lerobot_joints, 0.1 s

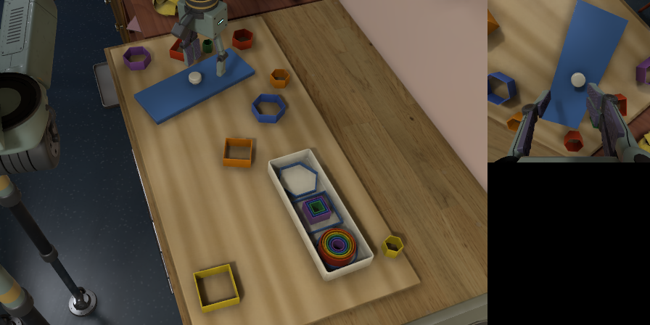R joints -79 107 67 113 65 103 104, 608 130 989, 0 -1 -100, -59 81 -1, 62. Torso joints 605. Base. Camera 402 -672 1727, 21 56 -80, 94 -34 1
{"j1.pos": -79.4, "j2.pos": 106.5, "j3.pos": 67.4, "j4.pos": 113.1, "j5.pos": 65.2, "j6.pos": 102.8, "j7.pos": 103.8, "grip.pos": 52, "t1.pos": 604.6, "forward.pos": 0.0, "left.pos": 0.0, "turn_left.pos": 0.0}

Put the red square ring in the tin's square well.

{"j1.pos": -86.0, "j2.pos": 107.3, "j3.pos": 68.8, "j4.pos": 111.4, "j5.pos": 65.5, "j6.pos": 102.0, "j7.pos": 108.0, "grip.pos": 52, "t1.pos": 605.8, "forward.pos": -0.1, "left.pos": 0.1, "turn_left.pos": 0.0}
